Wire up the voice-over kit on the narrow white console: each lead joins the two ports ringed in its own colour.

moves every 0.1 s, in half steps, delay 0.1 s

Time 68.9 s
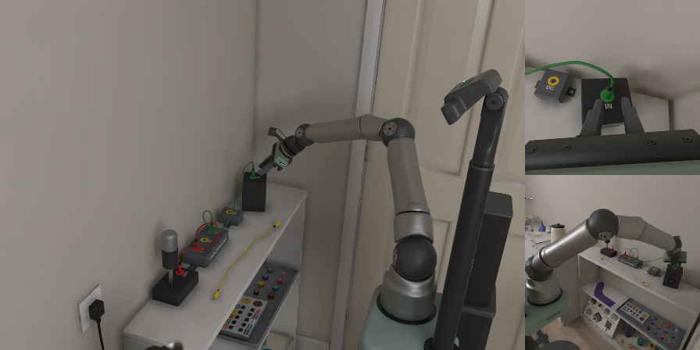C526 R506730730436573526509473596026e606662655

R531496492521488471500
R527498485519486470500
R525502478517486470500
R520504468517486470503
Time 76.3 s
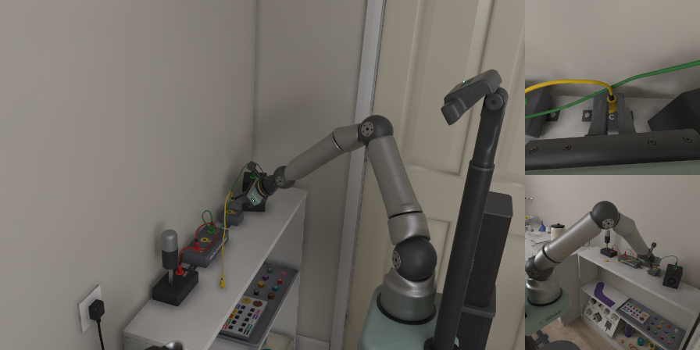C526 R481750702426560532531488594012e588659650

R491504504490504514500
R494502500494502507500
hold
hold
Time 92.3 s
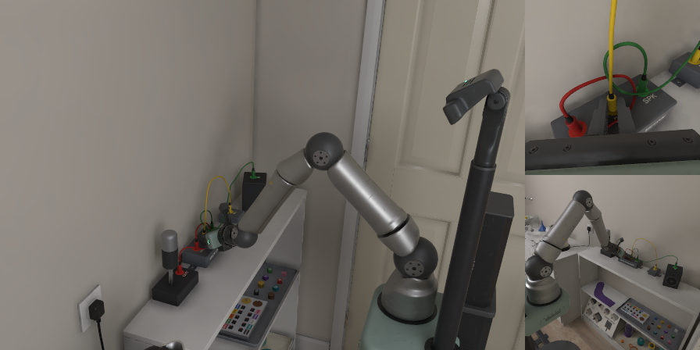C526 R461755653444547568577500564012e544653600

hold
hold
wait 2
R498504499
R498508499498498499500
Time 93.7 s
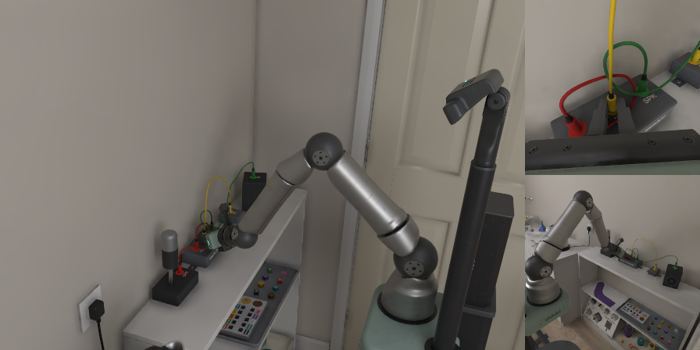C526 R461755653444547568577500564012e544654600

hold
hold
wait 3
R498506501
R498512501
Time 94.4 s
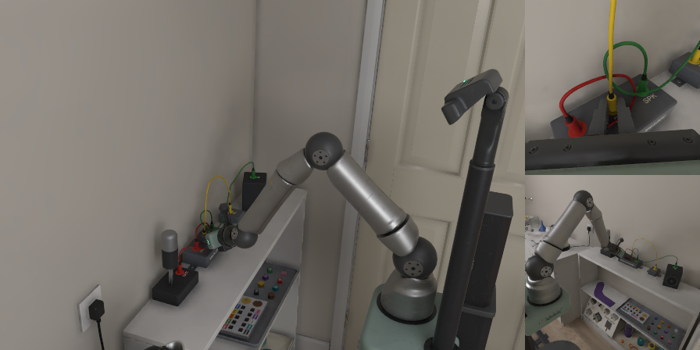C526 R461755653444547568577500564012e544653600

R498516501
R498522501
R498526501
R498532501
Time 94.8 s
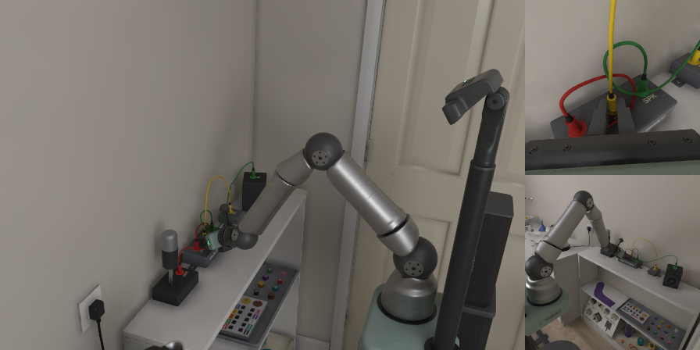C526 R461755653444546569577500563012e543654600

R498536501
R498542501
R498502501498500499500
R498502501
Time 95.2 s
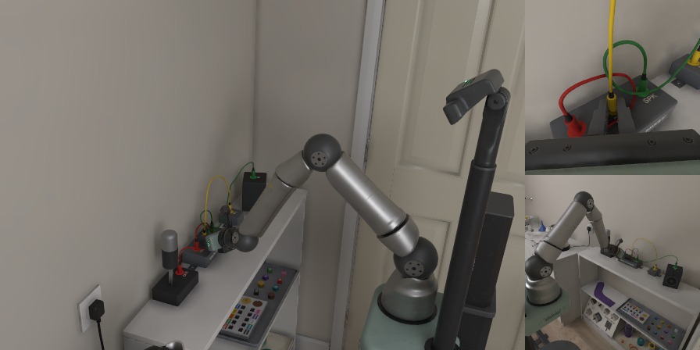C526 R461755653443543570577500563012e543655601

hold
hold
hold
hold
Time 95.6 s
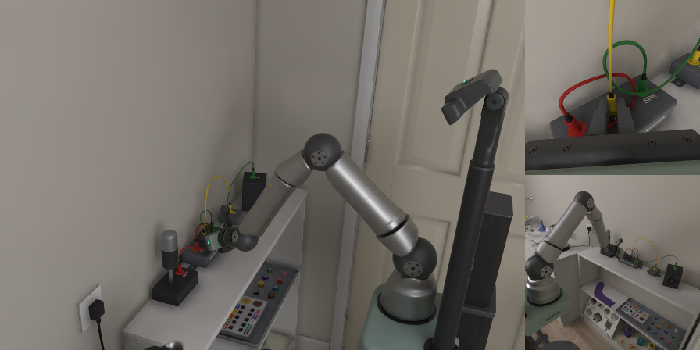C526 R461755653443544569578500563012e543654601

R498500501
R498498501
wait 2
R498498501500500500514
hold
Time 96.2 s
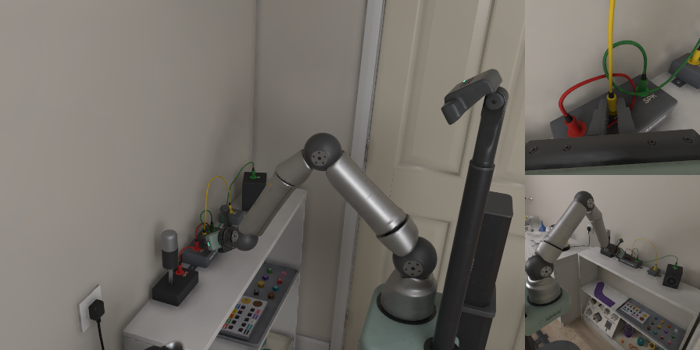C526 R461755653443545569578500563012e543654601

hold
hold
R504494495
R513484485497500497500
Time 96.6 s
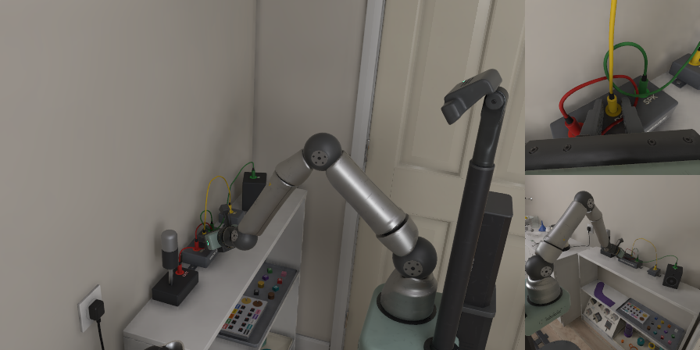C526 R461755654443545569578500563026e543654601

R527474472490500491503
R540470464485500487500
R545466459481500486509
R544464456482500484500
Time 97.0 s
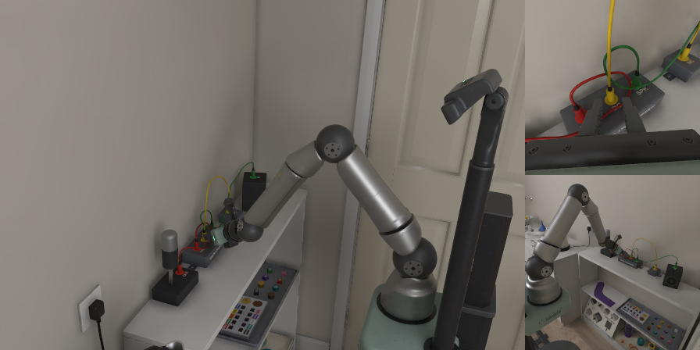C526 R467749647447554565578500563038e551647597

R540460453482500482510
R537456452480500484500
R534454454480500484510
R530456454480500484500
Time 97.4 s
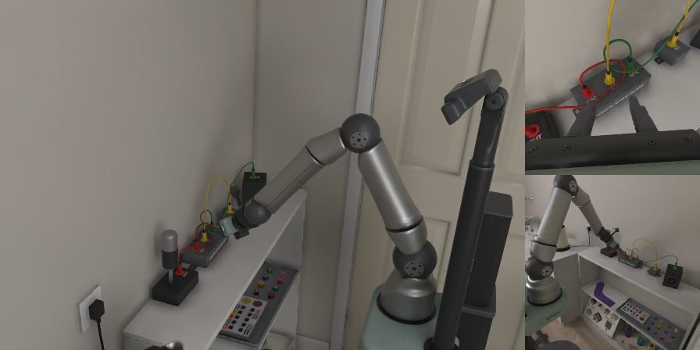C526 R476739637454569556577500563058e565637591

R525458455480500484500
R526460460480500484500
R523466463484500485500
R521474469489500488500
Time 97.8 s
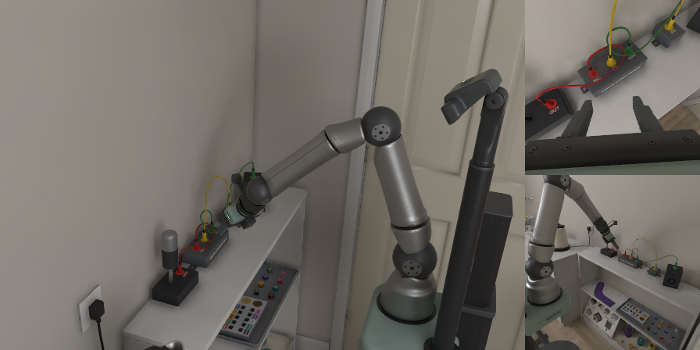C526 R482730627463581545577500564058e577631590

R514482479493500494503
hold
hold
hold
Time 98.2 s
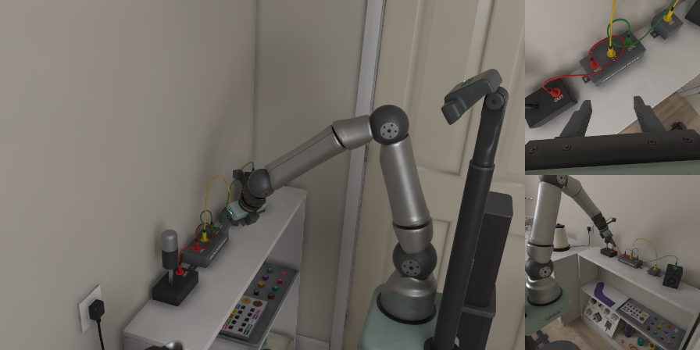C526 R485727623466584541577500564061e581630589

hold
hold
R500500500
hold
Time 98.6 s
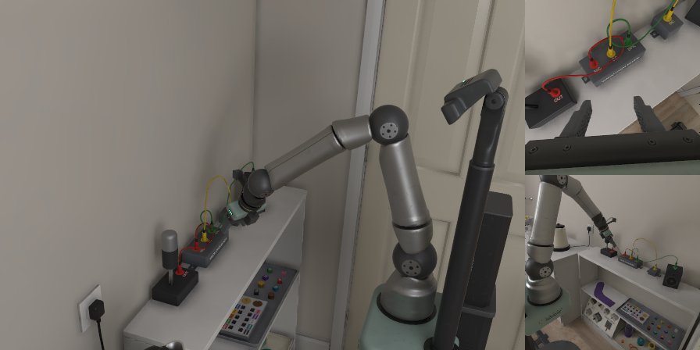C526 R485727624466584541577500564061e581630589

hold
hold
hold
hold
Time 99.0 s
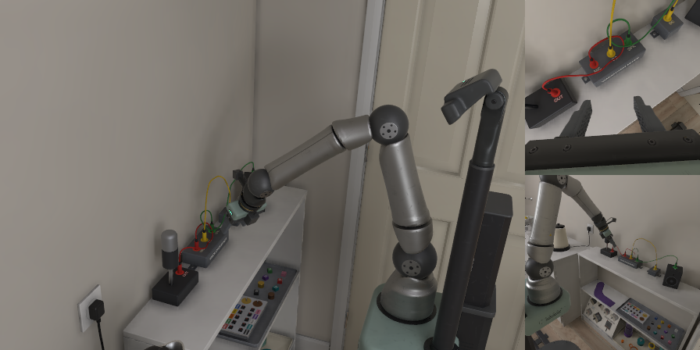C526 R485727623466584541577500564061e581630589

done
